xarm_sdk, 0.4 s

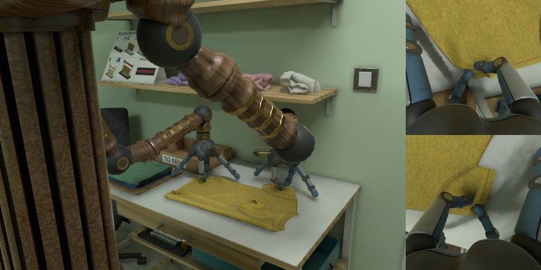R 771 -178 15, 0 0 -100, 98 -20 0, 9, tips 0 -15 175, 142 0 160, 0 13 175, -144 0 160. L 668 143 16, 0 0 -100, -91 -42 0, 9, tips 0 15 175, 143 0 160, 0 -14 175, -142 0 161. Base. Camera -436 -726 617, 75 60 -28, 61 -79 -4
right.set_servo_cartesian([771.1, -178.1, 15.4, 180.0, -0.1, 78.5])
right.set_gripper_position(39)
right.move_thumb(0.0, -15.2, 175.0)
right.move_index(142.4, 0.0, 160.3)
right.move_middle(-0.1, 13.4, 174.9)
right.move_ring(-143.6, 0.1, 159.5)
left.set_servo_cartesian([668.4, 143.5, 15.8, 180.0, 0.1, -65.0])
left.set_gripper_position(41)
left.move_thumb(0.0, 14.6, 175.3)
left.move_index(143.2, 0.0, 160.1)
left.move_middle(0.3, -14.4, 175.3)
left.move_ring(-142.1, 0.1, 161.1)
base.move(0.0, 0.0, 0.0)

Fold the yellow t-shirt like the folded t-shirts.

right.set_servo_cartesian([770.8, -178.3, 11.4, 179.9, -0.1, 78.6])
right.set_gripper_position(0)
right.move_thumb(0.0, -5.5, 170.4)
right.move_index(129.1, 0.0, 169.3)
right.move_middle(-0.1, -0.3, 167.1)
right.move_ring(-129.7, 0.1, 169.3)
left.set_servo_cartesian([668.4, 143.3, 11.7, 180.0, 0.2, -65.0])
left.set_gripper_position(0)
left.move_thumb(0.0, 6.5, 171.1)
left.move_index(130.5, 0.0, 169.5)
left.move_middle(0.4, -1.3, 167.7)
left.move_ring(-130.5, 0.2, 169.7)
base.move(-0.1, 0.1, 0.0)
